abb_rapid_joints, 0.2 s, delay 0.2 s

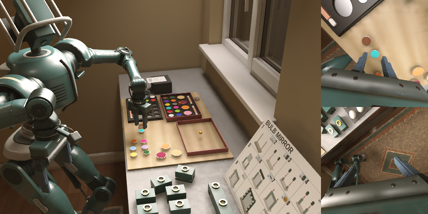R joints 25 100 -5 111 -73 105 -159, 321 -451 319, 0 0 -100, 0 -100 0, 110. L joints 59 61 -80 124 -112 85 -53, 347 235 56, -1 1 -100, 90 -44 -1, 42. Torso joints 371. Base. Camera 754 -1053 878, -20 86 -48, 98 21 -3
T_ROB_R: MoveAbsJ [25.3,100.5,-5.4,111.1,-73.4,105.0,-159.5], vmax, fine, tool0;
T_ROB_R: g_MoveTo 110.0;
T_ROB_L: MoveAbsJ [59.3,60.9,-80.2,123.9,-111.7,84.5,-53.1], vmax, fine, tool0;
T_ROB_L: g_MoveTo 41.6;
Set_torso [371.1];
Set_base [0.0,0.0,0.0];

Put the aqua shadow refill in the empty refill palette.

T_ROB_R: MoveAbsJ [25.4,100.5,-5.5,111.1,-73.4,105.0,-159.5], vmax, fine, tool0;
T_ROB_L: MoveAbsJ [57.5,60.2,-81.3,122.2,-113.9,82.5,-53.6], vmax, fine, tool0;
Set_base [-0.1,0.1,0.0];
